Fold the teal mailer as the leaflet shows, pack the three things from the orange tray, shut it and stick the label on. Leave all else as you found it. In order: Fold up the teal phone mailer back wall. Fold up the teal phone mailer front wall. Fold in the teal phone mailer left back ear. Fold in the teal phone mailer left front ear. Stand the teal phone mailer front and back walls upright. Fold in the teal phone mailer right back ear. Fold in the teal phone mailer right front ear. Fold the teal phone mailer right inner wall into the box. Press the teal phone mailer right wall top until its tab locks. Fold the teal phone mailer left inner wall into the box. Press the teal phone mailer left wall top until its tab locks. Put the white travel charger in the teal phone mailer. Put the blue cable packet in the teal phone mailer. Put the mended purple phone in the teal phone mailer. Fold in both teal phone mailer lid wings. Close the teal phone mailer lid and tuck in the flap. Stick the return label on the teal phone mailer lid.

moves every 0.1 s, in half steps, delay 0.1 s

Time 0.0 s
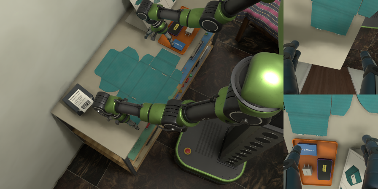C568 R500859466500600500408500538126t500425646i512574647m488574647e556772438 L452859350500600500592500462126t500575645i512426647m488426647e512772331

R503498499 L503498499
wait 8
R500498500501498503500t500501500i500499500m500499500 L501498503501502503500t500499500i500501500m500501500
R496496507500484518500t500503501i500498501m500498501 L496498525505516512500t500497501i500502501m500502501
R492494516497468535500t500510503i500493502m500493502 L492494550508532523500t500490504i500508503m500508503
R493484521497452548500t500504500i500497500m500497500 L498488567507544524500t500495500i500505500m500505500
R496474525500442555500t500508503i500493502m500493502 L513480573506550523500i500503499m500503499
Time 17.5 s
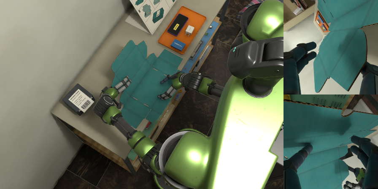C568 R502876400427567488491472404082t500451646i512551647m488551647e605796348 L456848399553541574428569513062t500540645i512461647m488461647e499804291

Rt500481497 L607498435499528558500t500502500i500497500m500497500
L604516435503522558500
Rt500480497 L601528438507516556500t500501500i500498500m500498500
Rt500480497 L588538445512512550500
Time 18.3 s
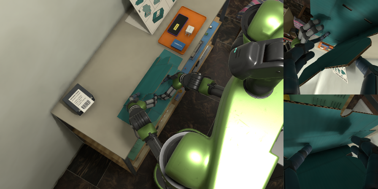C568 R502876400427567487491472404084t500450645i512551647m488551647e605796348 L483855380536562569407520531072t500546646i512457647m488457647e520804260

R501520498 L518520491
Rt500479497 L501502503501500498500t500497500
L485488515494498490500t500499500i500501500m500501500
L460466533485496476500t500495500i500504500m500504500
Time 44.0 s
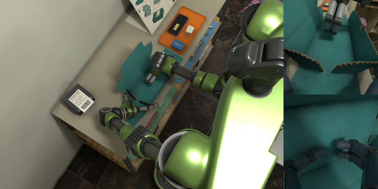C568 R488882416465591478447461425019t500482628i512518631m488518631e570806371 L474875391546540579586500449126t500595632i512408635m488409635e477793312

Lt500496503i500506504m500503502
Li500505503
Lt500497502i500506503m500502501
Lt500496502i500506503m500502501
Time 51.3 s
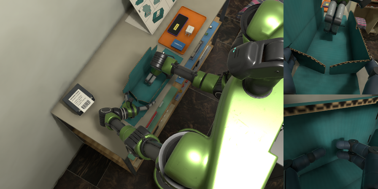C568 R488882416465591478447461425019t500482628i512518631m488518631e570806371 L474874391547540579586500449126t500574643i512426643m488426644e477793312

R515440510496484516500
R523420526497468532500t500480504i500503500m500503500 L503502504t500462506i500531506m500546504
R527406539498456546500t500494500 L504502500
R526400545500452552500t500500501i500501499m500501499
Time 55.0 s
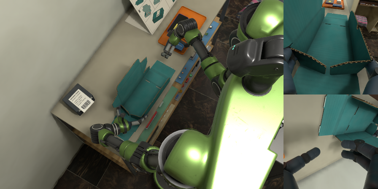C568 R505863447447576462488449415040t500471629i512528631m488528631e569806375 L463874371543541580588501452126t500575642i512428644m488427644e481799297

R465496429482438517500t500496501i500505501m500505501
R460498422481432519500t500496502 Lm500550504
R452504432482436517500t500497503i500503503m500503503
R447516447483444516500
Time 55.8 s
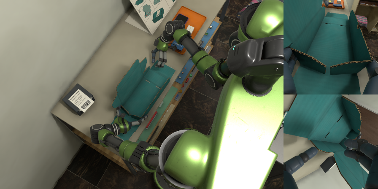C568 R490869431467561428537438431052t500465632i512534634m488534634e559803389 L463874371543541580588501452126t500576641i512428644m488428644e481799297

R472516447
R503506443
R526500443
R537500443
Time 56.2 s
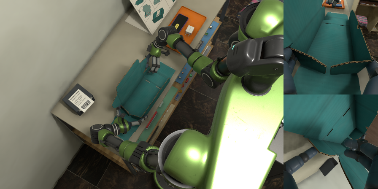C568 R485872424467561428538439430052t500465632i512534634m488534634e561804384 L463874371543541580588501452126t500576641i512428644m488428644e481799297

R534500436
R524500429
R505500426
R488500428
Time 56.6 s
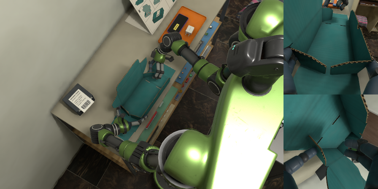C568 R490872415467561429538439430053t500464633i512534634m488534634e567806375 L463874371543541580588501452126t500576641i512428644m488428644e481799297

R475500437
R466500448
R467502455t500504501 Lt500456507i500533506m500537504
R473502465
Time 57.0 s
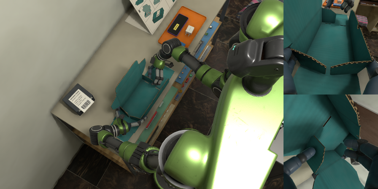C568 R487872408466563430536440428057t500460632i512534634m488534634e570806372 L462874369542541581588501453126t500576641i512428644m488428644e481799296

R496504486t500508502
R520504504t500509502 Lt500460507i500533507m500538505
R550504529493496501500t500511501 Lt500462507i500532508m500537506
R572502547491502495500t500512500 Lt500463507i500531508m500536506
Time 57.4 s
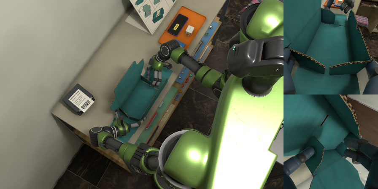C568 R487872408465563431536440428057t500460633i512534634m488534634e570806372 L462874369542540581589501454126t500574642i512426643m488426643e481799296

R577498547488520484500 L509504509498502499500t500464507i500530507m500535505
R568494538485542472500t500499499 Lt500463507i500531507
R559494522484558462500t500496500 Lt500462506i500532507m500536505
R552494514482566457500t500495500
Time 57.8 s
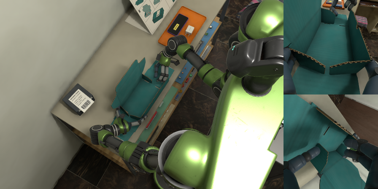C568 R498872414462561431521433429048t500469633i512534634m488534634e571806370 L463874371543540581588500453126t500574642i512426643m488425643e481799297

R549492510482568457500
R550494504481564458500
R564496486486550467500
R572500463490534476500
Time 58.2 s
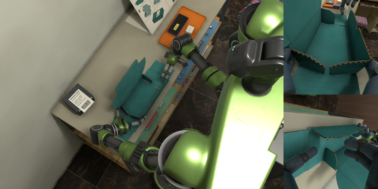C568 R505871416453565440480426435052t500465633i512534634m488534634e574806365 L463874371543540581588500453126t500573642i512426643m488425643e480799297

R549502442
R510502435
R473500452
R453500477500500500500
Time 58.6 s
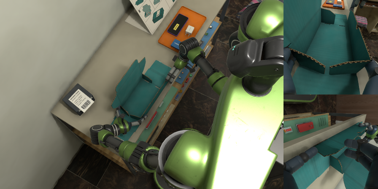C568 R512871408452567443468426441052t500465633i512534634m488534634e579804358 L463874371543540581588500453126t500573642i512426643m488425643e480799297

R443500501
R435500511
R432500505
R427500493 Lt500463507m500536506
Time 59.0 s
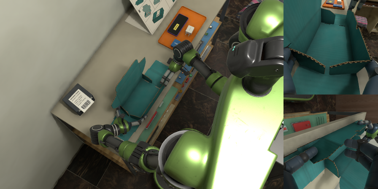C568 R503871407452567443468426441053t500465633i512534634m488534634e577805363 L463874371543540581588500453126t500573642i512426643m488425643e480799297

R433500473
R442500460
R457500452
R470498450 L505504498t500461506i500533507m500538505
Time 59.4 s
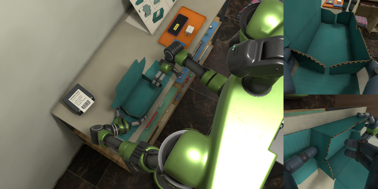C568 R493871404452567444467427440054t500463633i512534634m488534634e576805366 L463874371543540581588500453126t500574642i512426643m488425643e480799297

R480500453
R487504461t500507500
R497506489t500510500
R508504520t500511500
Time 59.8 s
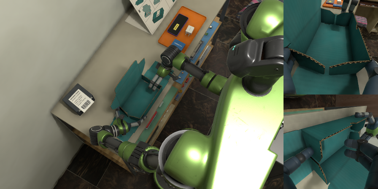C568 R491870400452569445466428439060t500457633i512534634m488534634e577805365 L462874369544540581588500452126t500573643i512425643m488425643e480798297

R521502554t500512500 Li500533508m500537506
R533496583t500511500 Lt500463507i500532508
R545494603500500496500t500508499
R552494611504498488500t500499500
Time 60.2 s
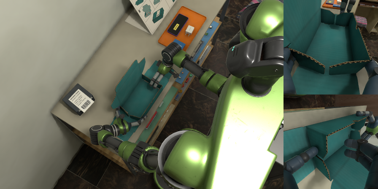C568 R493871408452567444468426440048t500469633i512534634m488534634e573806368 L463874370544540581588500452126t500573643i512425643m488425643e480799297

R554496612509498482500t500496500 Lt500461506i500533507m500538506
R552498611512496477500t500495500 Lt500459506i500535508m500539506
R552500611514496473500 Lm500540506
R548500605514496473500t500498500
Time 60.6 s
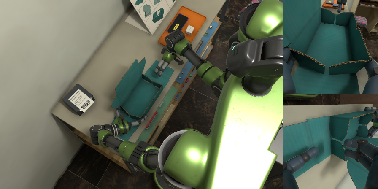C568 R501870425458573446462432437051t500466632i512534634m488534634e567806376 L463874371544540581588500452126t500573643i512425643m488425643e480799297

R536500578510498481500
hold
hold
hold
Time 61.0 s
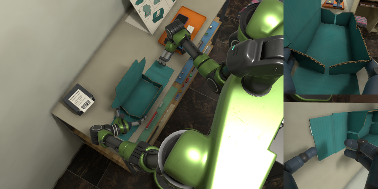C568 R507871437466579449457439434052t500465632i512534634m488534634e564805381 L463874371543540581588500452126t500573643i512425643m488425643e480799297

hold
R503498499
R503500499
R499512497
R494524494
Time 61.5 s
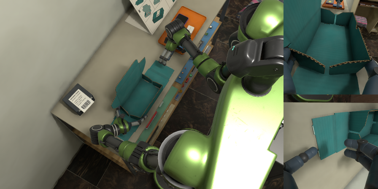C568 R507871437467580450456440433052t500465632i512534634m488534634e564805381 L463874371544540581588500452126t500573643i512425643m488425643e480799297

R492534494
R495538493
R497534494
R497526494
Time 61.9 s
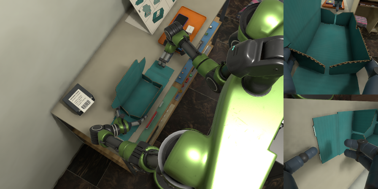C568 R506877436467580449456440433052t500465632i512534634m488534634e563805382 L463874371543540581588500452126t500573643i512425643m488425643e480799297

R494516490
R492508485
R487504477
R484502471
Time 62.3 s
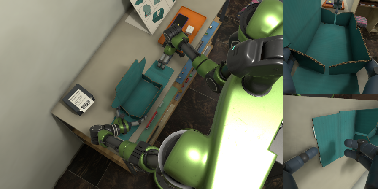C568 R505878435467580450456440433051t500466632i512534634m488534634e563805381 L463874371544540581588500452126t500573643i512425643m488425643e480799297

R486500475t500498501
R491498482
R494496486
R495492488t500502502
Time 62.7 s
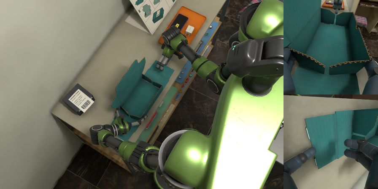C568 R503878433467581451456441433056t500462632i512534634m488534634e564805380 L463874371543540581588500452126t500573643i512425643m488425643e480799297

R497488489
R497482489t500505501
R496476486
R494470486t500509499
